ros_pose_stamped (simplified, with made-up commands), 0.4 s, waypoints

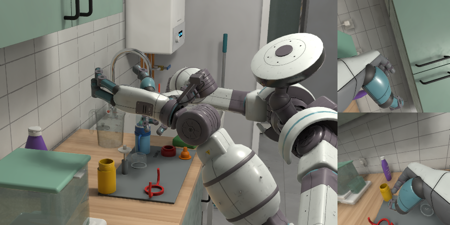R 609 48 191, 28 67 -69, 95 -28 11, 10, tips 21 37 153, 23 79 155, 9 54 93. L 708 382 450, 35 -88 32, -93 -35 7, 77, tips 21 -9 153, 30 -107 155, 6 -107 154. Base. Camera 658 1563 712, -6 -95 -29, -100 6 2
right_pose: {position: {x: 0.6087, y: 0.0480, z: 0.1912}, orientation: {x: -0.722, y: -0.566, z: -0.347, w: 0.192}}
right_gripper: {position: 0.0095}
right_thumb: {thumb_x: 0.0212, thumb_y: 0.0368, thumb_z: 0.1531}
right_index: {index_x: 0.0232, index_y: 0.0790, index_z: 0.1552}
right_middle: {middle_x: 0.0085, middle_y: 0.0545, middle_z: 0.0927}
left_pose: {position: {x: 0.7079, y: 0.3819, z: 0.4505}, orientation: {x: 0.494, y: -0.310, z: 0.657, w: 0.478}}
left_gripper: {position: 0.0772}
left_thumb: {thumb_x: 0.0214, thumb_y: -0.0091, thumb_z: 0.1533}
left_index: {index_x: 0.0297, index_y: -0.1066, index_z: 0.1548}
left_middle: {middle_x: 0.0059, middle_y: -0.1068, middle_z: 0.1545}
base: {forward: 0.0000, left: 0.0000, turn_left: 0.000}

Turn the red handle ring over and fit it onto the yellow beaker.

right_pose: {position: {x: 0.5915, y: 0.0485, z: 0.1466}, orientation: {x: -0.755, y: -0.591, z: -0.243, w: 0.149}}
right_gripper: {position: 0.0102}
right_thumb: {thumb_x: 0.0208, thumb_y: 0.0362, thumb_z: 0.1535}
right_index: {index_x: 0.0228, index_y: 0.0794, index_z: 0.1552}
right_middle: {middle_x: 0.0085, middle_y: 0.0545, middle_z: 0.0930}
left_pose: {position: {x: 0.6980, y: 0.2456, z: 0.3977}, orientation: {x: 0.429, y: -0.317, z: 0.604, w: 0.592}}
left_gripper: {position: 0.0777}
left_thumb: {thumb_x: 0.0212, thumb_y: -0.0085, thumb_z: 0.1533}
left_index: {index_x: 0.0297, index_y: -0.1068, index_z: 0.1549}
left_middle: {middle_x: 0.0059, middle_y: -0.1062, middle_z: 0.1544}
